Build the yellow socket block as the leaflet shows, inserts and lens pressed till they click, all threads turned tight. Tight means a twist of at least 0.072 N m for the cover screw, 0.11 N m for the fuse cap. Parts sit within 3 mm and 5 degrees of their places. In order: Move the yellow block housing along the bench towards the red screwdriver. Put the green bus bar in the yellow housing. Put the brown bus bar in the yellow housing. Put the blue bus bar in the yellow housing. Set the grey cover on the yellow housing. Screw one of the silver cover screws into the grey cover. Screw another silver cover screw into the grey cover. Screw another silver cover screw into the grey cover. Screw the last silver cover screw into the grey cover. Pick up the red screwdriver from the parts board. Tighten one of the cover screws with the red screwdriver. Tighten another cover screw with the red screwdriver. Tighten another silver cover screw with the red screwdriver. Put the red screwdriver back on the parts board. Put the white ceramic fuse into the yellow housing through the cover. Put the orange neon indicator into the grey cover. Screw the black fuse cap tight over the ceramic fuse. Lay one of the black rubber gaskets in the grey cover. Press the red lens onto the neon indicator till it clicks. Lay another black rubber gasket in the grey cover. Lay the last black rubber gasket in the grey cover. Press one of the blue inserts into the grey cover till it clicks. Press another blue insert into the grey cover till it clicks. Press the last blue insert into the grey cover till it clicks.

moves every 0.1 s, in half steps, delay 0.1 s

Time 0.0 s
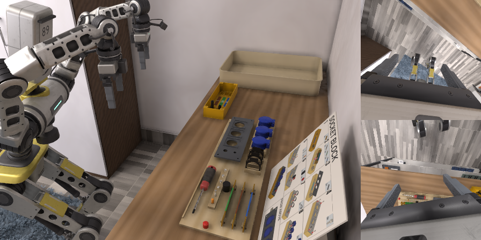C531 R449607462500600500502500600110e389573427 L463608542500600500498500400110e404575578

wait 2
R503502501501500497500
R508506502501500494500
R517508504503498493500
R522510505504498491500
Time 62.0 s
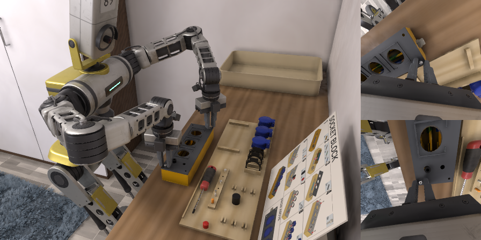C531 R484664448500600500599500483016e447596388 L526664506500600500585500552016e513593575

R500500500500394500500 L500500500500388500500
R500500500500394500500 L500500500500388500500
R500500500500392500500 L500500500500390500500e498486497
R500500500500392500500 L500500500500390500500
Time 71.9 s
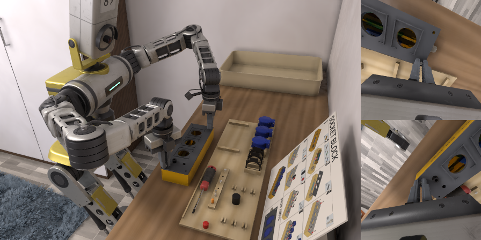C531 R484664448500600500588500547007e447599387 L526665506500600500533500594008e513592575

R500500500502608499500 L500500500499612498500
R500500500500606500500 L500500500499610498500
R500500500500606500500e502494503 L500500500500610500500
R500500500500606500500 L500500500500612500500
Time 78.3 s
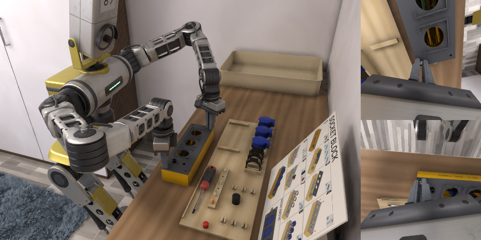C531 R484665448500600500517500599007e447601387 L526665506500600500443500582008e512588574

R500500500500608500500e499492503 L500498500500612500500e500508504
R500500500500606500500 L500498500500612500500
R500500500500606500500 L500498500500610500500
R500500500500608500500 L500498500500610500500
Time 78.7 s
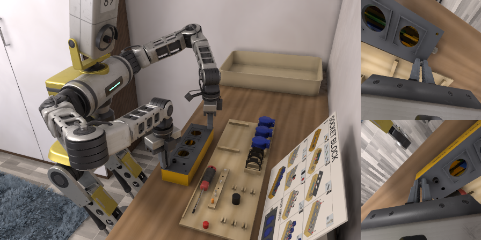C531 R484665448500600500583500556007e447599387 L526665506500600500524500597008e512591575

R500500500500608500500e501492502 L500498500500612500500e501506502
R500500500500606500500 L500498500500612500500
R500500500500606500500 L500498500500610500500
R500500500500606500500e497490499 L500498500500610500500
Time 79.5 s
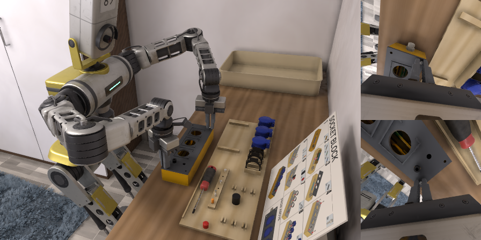C531 R484665448500600500552500414007e447597388 L526665506500600500594500466008e513595576

R500500500500606500500 L500498500500610500500e500502500
R500500500500606500500 L500498500500612500500
R500500500500608500500e498488501 L500498500500612500500
R500500500500608500500 L500498500500610500500
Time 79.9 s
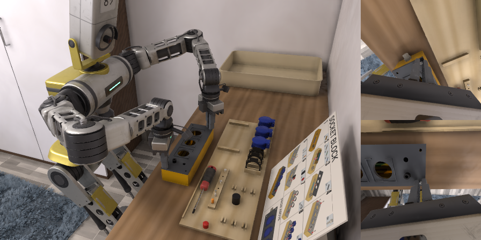C531 R484665448500600500474500403007e447596388 L526665506500600500537500407008e513597576

R500500500500606500500 L500498500500610500500
R500500500500606500500 L500498500500612500500e500502500
R500500500500608500500 L500498500500612500500
R500500500500608500500e498486501 L500498500500610500500
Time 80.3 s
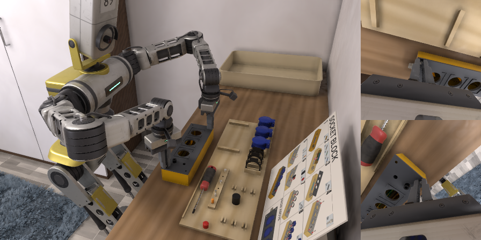C531 R484665448500600500412500452007e447594388 L526665506500600500456500410008e514598577

R500500500500600500500 L500498500500602500500
R500500500500562500500 L500498500500564500500
R500500500500522500510 L500498500500524500510
R500500500500502500509 L500498500500504500508
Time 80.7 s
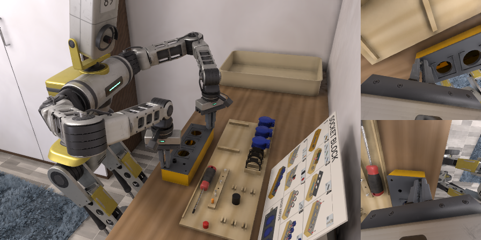C531 R484665448500600500400500508007e447593389 L526665506500600500413500450008e514600577

hold
hold
R500500500500492500500 L500500500500492500500
R500496500500456500500 L500498500500454500500
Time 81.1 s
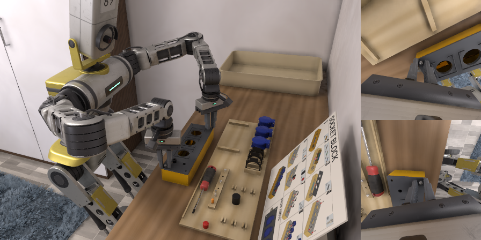C531 R484665448500600500400500507016e447593389 L526665506500600500413500450016e514600577

R500494500500416500500 L500496500500412500500e499490498
R500496500500398500500 L500496500500392500500
R500500500500394500500 L498498501500390500500
R500500500500392500500e499504498 L500500500500390500500e499490498
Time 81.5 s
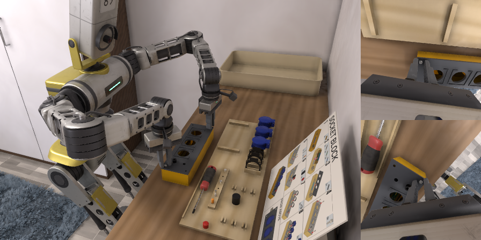C531 R484664448500600500415500448016e447594388 L526664506500600500461500408016e513598577

R500500500500392500500 L500500500500388500500
R500500500500394500500 L500500500500388500500
R500500500500394500500 L500500500498390501500
R500500500500392500500 L500500500498390501500e498488497
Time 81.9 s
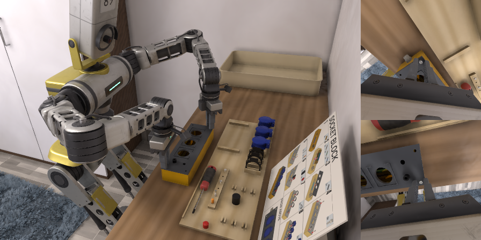C531 R484664448500600500479500402016e447595388 L526664506500600500543500410016e513597576

R500500500500392500500e500502500 L500500500500388500500
R500500500500394500500 L500500500500388500500
R500500500500394500500 L500500500500390500500
R500500500500394500500 L500500500500390500500
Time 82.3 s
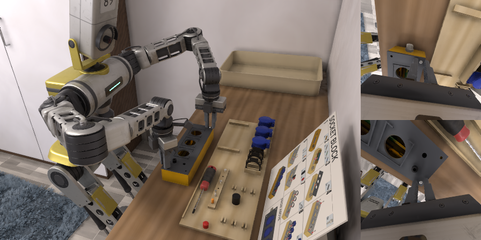C531 R484664448500600500556500417016e447597388 L526664506500600500596500471016e513595576

R500500500500392500500e499502498 L500500500500388500500e500490496
R500500500500392500500 L500500500500388500500
R500500500500394500500 L500500500500390500500
R500500500500394500500 L500500500500390500500e498488497
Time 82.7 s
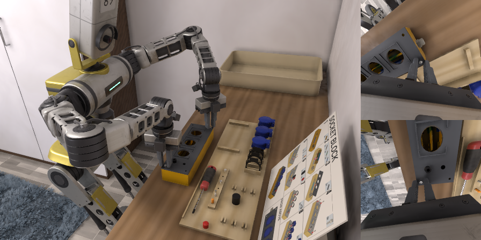C531 R484664449500600500599500484016e447598387 L526664506500600500585500552016e513593576

R500500500500394500500 L500500500500390500500
R500500500500392500500e499502498 L500500500500390500500
R500500500500392500500 L500500500500388500500
R500500500500394500500 L500498500500388500500e497484495
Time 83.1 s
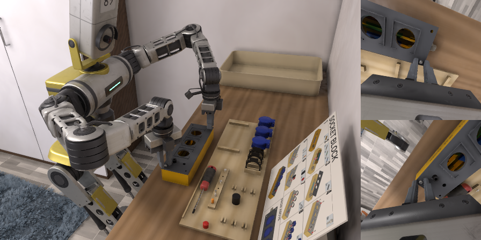C531 R484664448500600500580500560016e447600387 L526664506500600500518500598016e512591575

R500500500500394500500 L500500500500390500500
R500500500500394500500 L500500500500390500500
R500500500500394500500e500502500 L500500500500388500500e496484493
R500502500500392500500 L500502500500388500500
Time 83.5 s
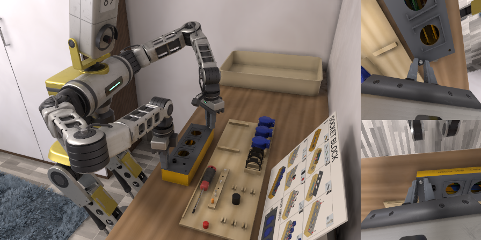C531 R484664449500600500512500599016e447601387 L526664506500600500439500579016e512588574

R500504500500400500500 L499504498500398500500
R500504500500438500500 L500504500500436500500
R500502500500478500500 L500502500500476500500
R500500500 L500500500
